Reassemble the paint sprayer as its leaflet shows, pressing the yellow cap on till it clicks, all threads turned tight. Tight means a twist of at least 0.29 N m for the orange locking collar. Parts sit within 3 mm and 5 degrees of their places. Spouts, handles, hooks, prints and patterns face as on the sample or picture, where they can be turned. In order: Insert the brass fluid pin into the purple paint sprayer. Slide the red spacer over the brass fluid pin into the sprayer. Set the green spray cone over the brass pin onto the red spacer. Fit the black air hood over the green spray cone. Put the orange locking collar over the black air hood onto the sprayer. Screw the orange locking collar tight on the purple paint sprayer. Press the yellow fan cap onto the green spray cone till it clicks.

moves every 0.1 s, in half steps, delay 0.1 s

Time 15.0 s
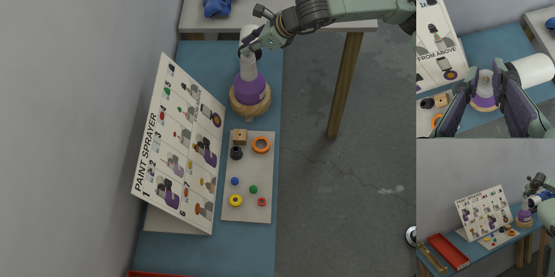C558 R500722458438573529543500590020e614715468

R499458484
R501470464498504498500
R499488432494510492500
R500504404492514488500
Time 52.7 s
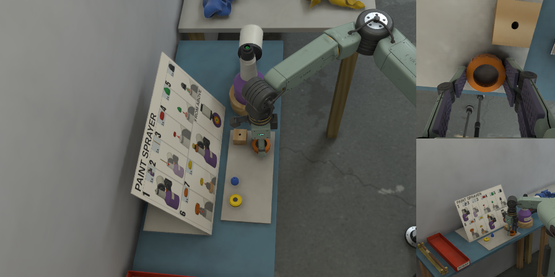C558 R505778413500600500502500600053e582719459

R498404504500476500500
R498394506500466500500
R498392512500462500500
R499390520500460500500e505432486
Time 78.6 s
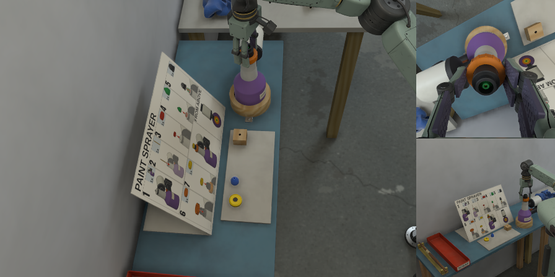C558 R499728458500600500446500416054e584697455

R500500500500500500490
R500500500500500500490
hold
hold
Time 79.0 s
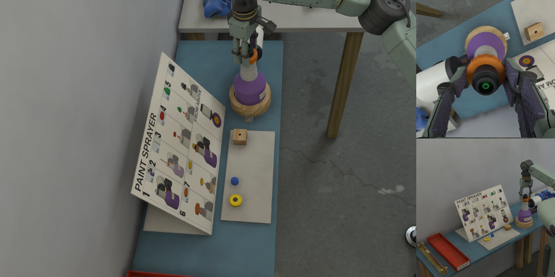C558 R499728458500600500446500416053e584697455

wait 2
R500510500
R500518500500508500500
R500520500500544500500
R500520500500584498500
R500520500500606498500
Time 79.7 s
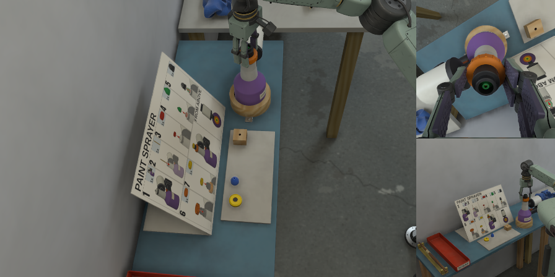C558 R499728458500600500437500422053e584697455

R500520500500610500500
R500520502500610500500
R500520502498612500500
R500520502498610500500
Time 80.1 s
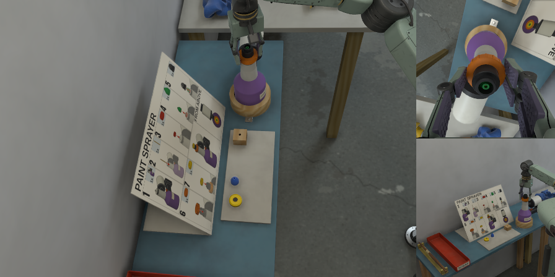C558 R499728458500600501402500478053e585694454

R500520502500612500500
R500520502500612500500
R500520502500612500500
R500520502500612500500
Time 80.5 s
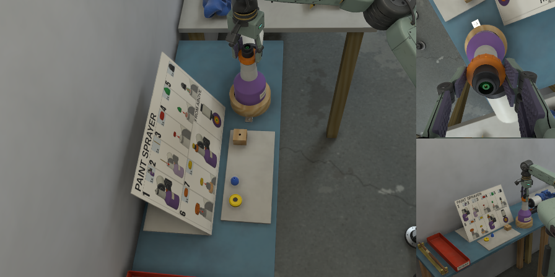C558 R499728458500600500420500561053e585692453

R500520502500612500500
R500520502500610500500
R500520502500612500500
R500520502500612498500
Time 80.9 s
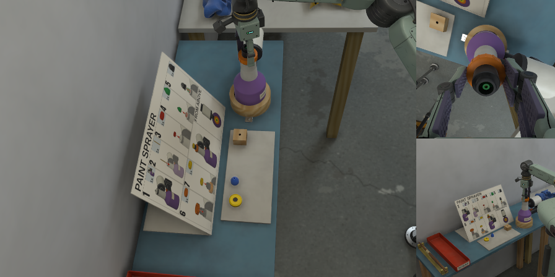C558 R499728458500600500487500599053e586689452

R500520502500608498500e502502500
R500520502500592498500e502508504
R500520502500570498500
R500520502500562498500
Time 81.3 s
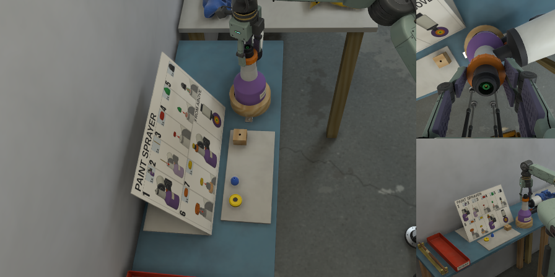C558 R499728458500600500557500582053e587687452

R500520502500558498500
R500520502500544498500
R500520502500530500500
R500520502500522500500
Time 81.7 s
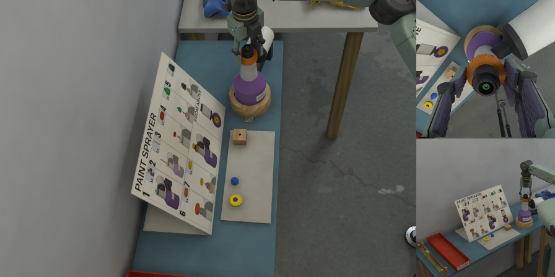C558 R499728458500600500583500555053e587685451

R500520502500520498500e500514508
R500520502498520498500e500522510
R500520502498524498500e500520510
R500520502500538498500e502510506
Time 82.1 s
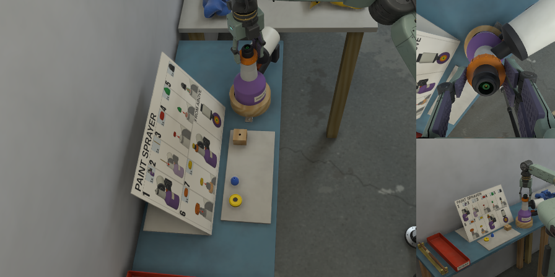C558 R499728458500600501590500543053e587686451

R500520502500548498500
R502520502498542498500
R500520502498530500500
R500520502500522498500
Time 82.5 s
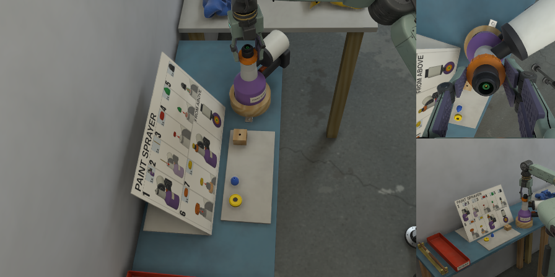C558 R499728458500600500598500517053e587686451

R500520502500520498500
R500520502500522500500
R502520502498524500500
R502520502498536498500
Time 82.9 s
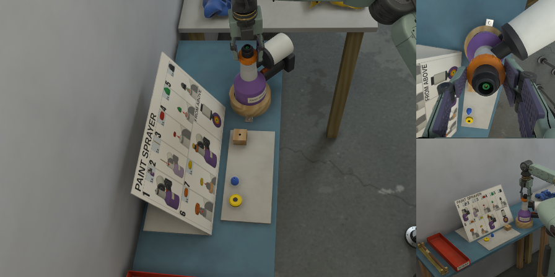C558 R499728458500600501600500503053e587686451

R500520500498548498500e500518508
R500520502500542500500e500522512
R500520502500528498500
R502520502500522498500
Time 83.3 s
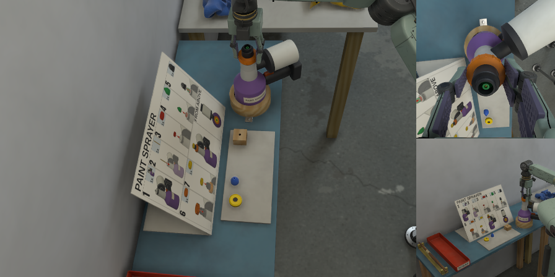C558 R499728458500600501597500477053e586687451

R502520502500522500500
R502520502498522500500
R500520500498520498500
R500520500500520498500
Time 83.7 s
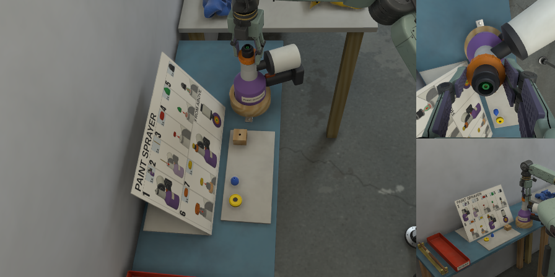C558 R499728458500600501593501463053e587686451

R500520500500520498500
R500520502498522498500
R500520502500522500500
R502520502500522500500
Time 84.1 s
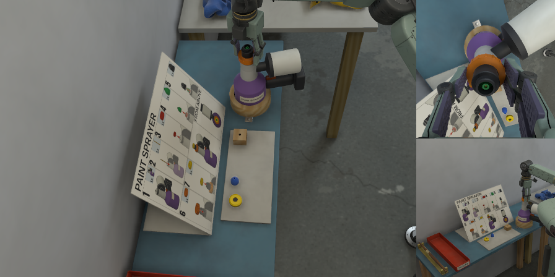C558 R499728458500600500587500451053e587686451

R500520502500524498500
R500520500500536498500e500518510
R500520500500546500500e500522512
R500520502498540500500
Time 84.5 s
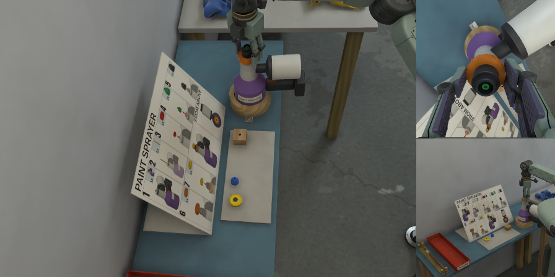C558 R499728458500600501576501435053e587686451

R500520502500530498500
R500520502500522498500
R502520502500522498500
R502520502500522498500
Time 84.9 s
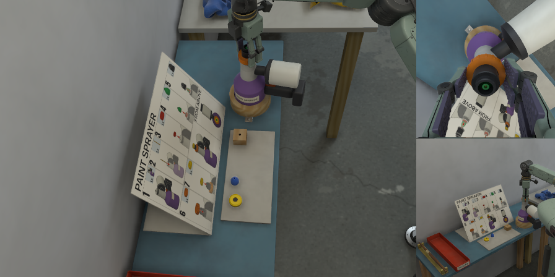C558 R499728458500600500560500420053e586687451

R500520500500522498500
R500520500500520498500
R500520500500520500500
R500520500500520500500
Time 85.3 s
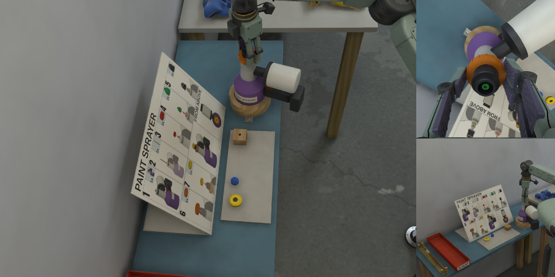C558 R499728458500600501548501412053e587686451

R500520502500522498500
R500520502500520498500
R500520502500520498500
hold
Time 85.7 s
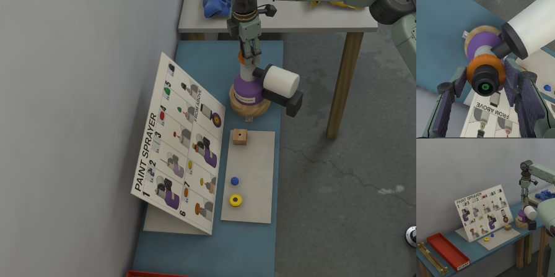C558 R499728458500600501536501407053e587685451

hold
R502520502500504500500
R498502500500500500500
hold
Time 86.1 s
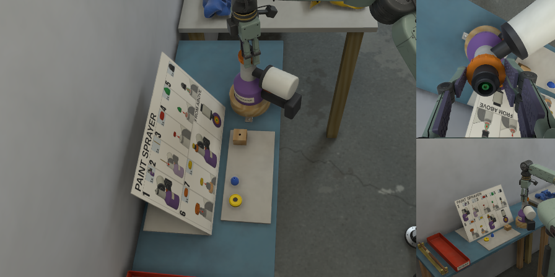C558 R499728458500600501531501405053e587685451

R498502500
hold
hold
R500502500500478498500
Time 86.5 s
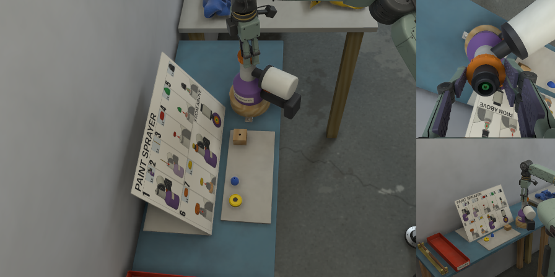C558 R498728458500600500532501405053e587685450

R502502500500450500500
R500502502500422500500
R500502502500404498500
R498502500500392498500
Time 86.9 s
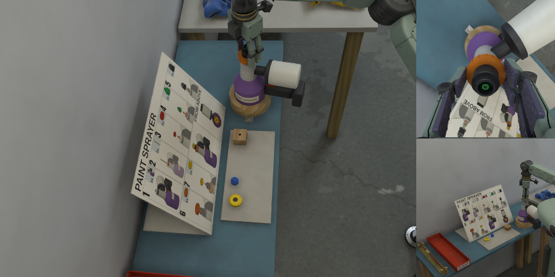C558 R498728458500600500567500426053e587686451

R500502500500390498500
R502502500500386498500
R500502500500388498500
R500502498500390498500
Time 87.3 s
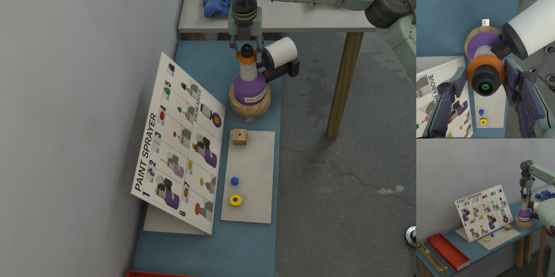C558 R498728458500600500599500486053e586690453

R500502500500392498500
R500502500500408498500
R500502500500424498500
R500502498502442498500
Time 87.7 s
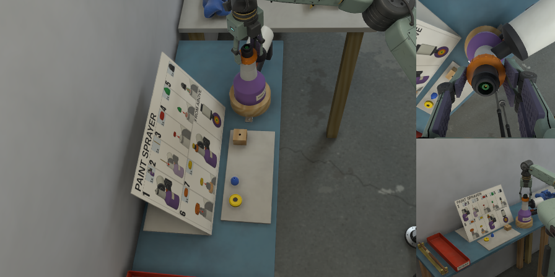C558 R498728458499600500582500558053e585693454

R500502500502460498500
R500502500502478498500
hold
hold
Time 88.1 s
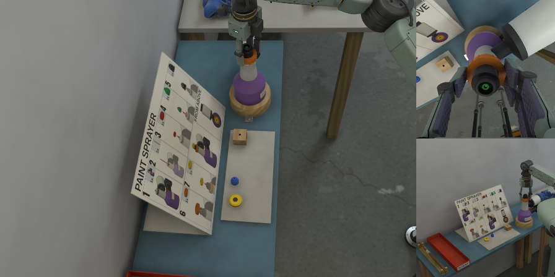C558 R498728458500600500559500580053e585694454

R500512500
R500522500
R500528500502504498500
R500534500500508498500
R500536500500514498500
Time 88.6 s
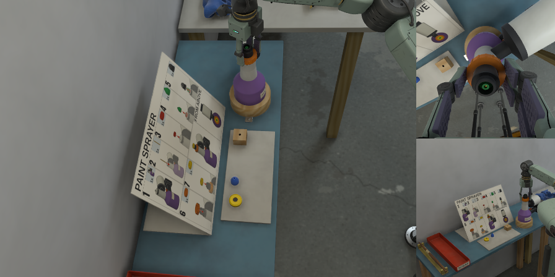C558 R498729458499600501560500580053e585694454

R498536502498520498500
R498534502498524498500
R498534504498526498500
R498534504498528498500
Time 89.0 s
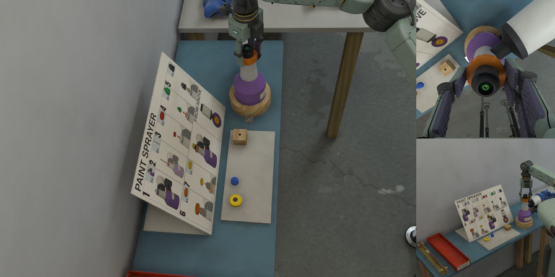C558 R499729458499600501568500573053e585694454

R498534504498526498500
R498534504498516498500
hold
hold
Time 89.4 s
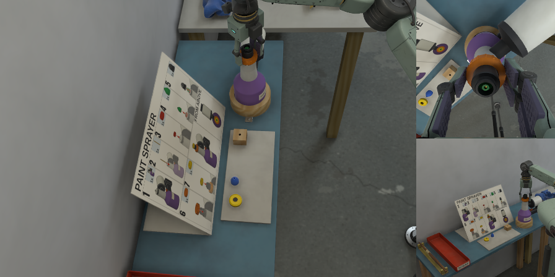C558 R498729458499600501578500563053e585693454

R498520504
R498510504498504498516
R498506504
R500502502500502498500
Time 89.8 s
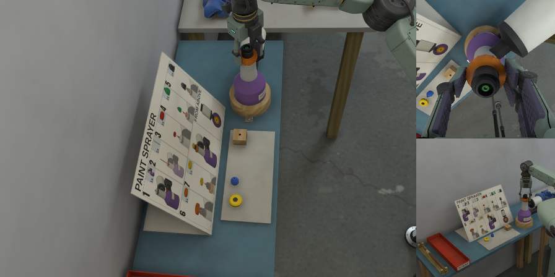C558 R498730458500600501578500562056e585693454

hold
R500498498500500500500
hold
hold
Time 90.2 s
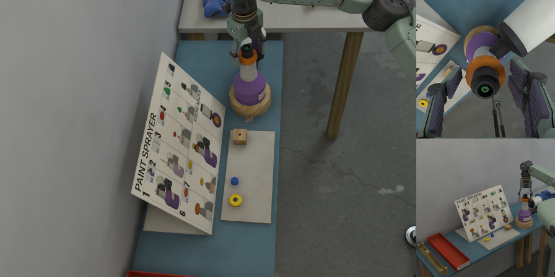C558 R498729458500600500578500562069e585693454

hold
hold
R500478500
R500454500
R500434498
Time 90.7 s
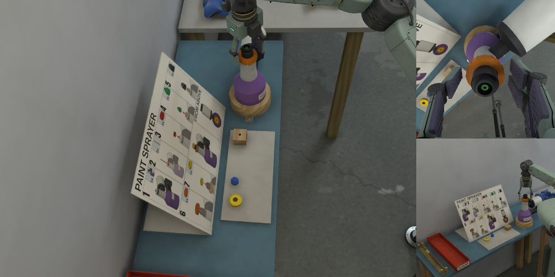C558 R498727458500600500578500562069e585692453

R498430492500500500481
R495446468500502500500
R490462438500504500500
R487488412500508500500
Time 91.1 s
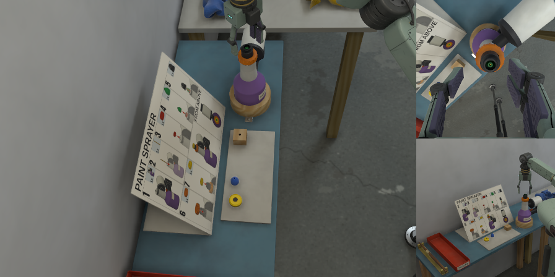C558 R498714454500600500579500561062e582686449

R482506397500510500500
R482524391500510500500
R482532389500510500500e476508489
R482538391500512500500
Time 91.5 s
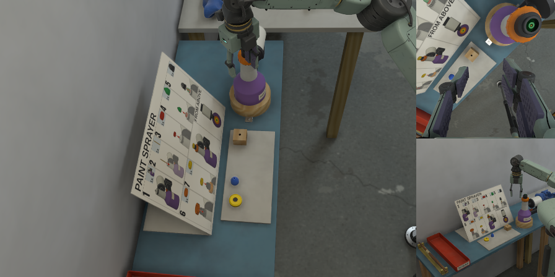C558 R494716433500600501583500556050e579684446

R482540393498512500500
R482546395498510500500
R482548399498510500500
R482552401498510500500
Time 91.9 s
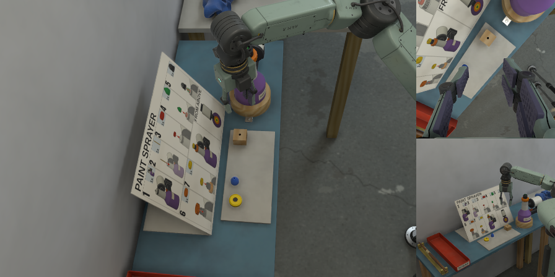C558 R490725410500600501587500549050e573686442

R484558403500510500500
R484564405500510500500
R485568407498512500500
R485572411498512500500
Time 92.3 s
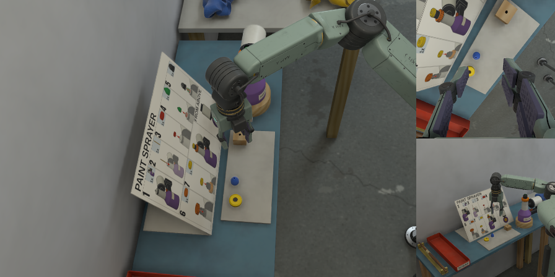C558 R487737390500600501591499542050e564689437

R487578416498510500500
R489584428500510502500
R490590440500510502500
R494586458
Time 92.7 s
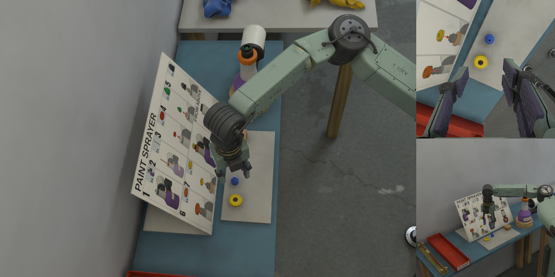C558 R484754374500600501594500535050e556694430

R495574478498504500500
R500554492e490532504
R500538498
R500518500
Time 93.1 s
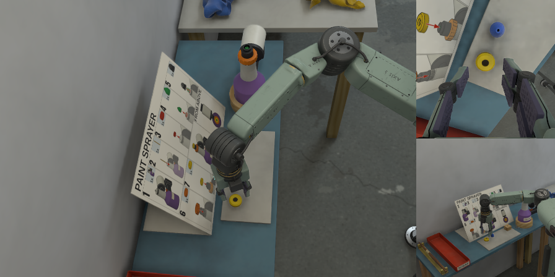C558 R484767369500600500595500532050e551701429

hold
hold
R500514500
R500528500
R500540500
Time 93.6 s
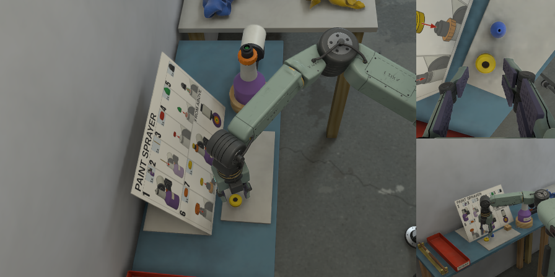C558 R484770369500600500595500532050e551703429

R500540500
R500534500
R500524500
R500512500
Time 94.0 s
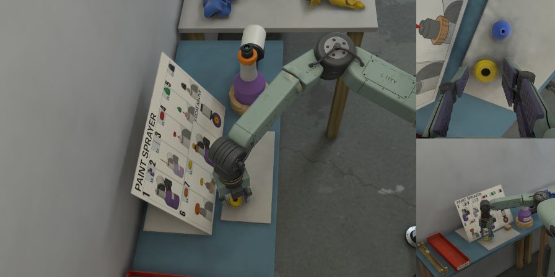C558 R484778369500600500595500532050e550707429

hold
R500500500
R500500500
R500500500500500500460
R500500500500500500460
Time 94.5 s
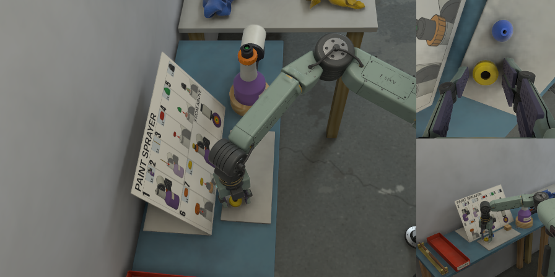C558 R484780369500600500595500532050e550708430

R500500500500500500460
R500500500500500500460
R500500500500500500464
hold
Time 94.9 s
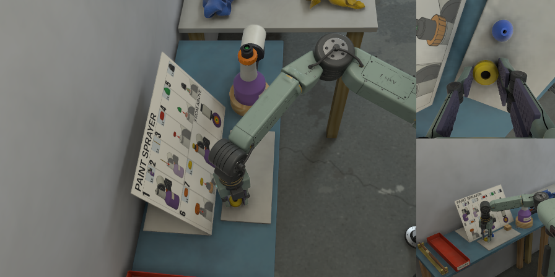C558 R484780369500600500595500532036e550708430

hold
hold
hold
hold
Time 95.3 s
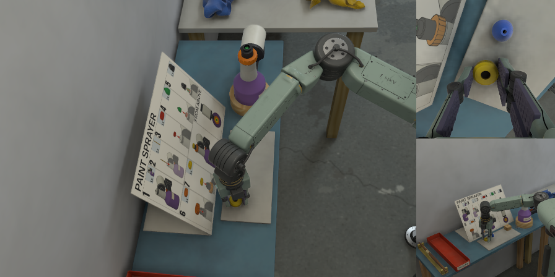C558 R484780369500600500595500532035e550708430

R500480500
R500456502
R500426512
R505410524
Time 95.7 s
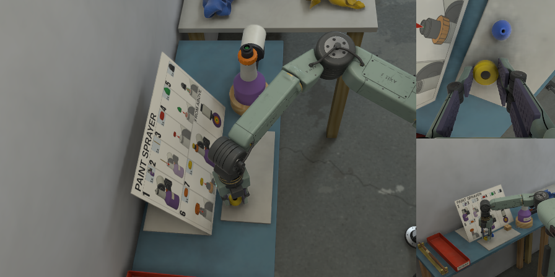C558 R483775369500600500595500532035e551705429

R507402540
R508406552
R508412564
R511414574
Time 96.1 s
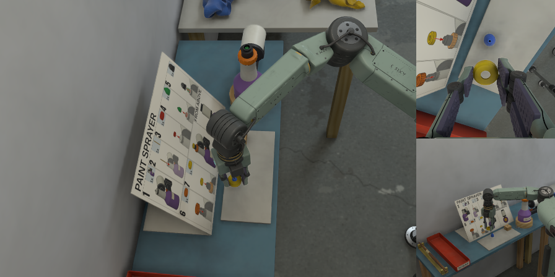C558 R485756376500600500595501533035e556696432

R515422580
R515428582
R515434586
R513436590
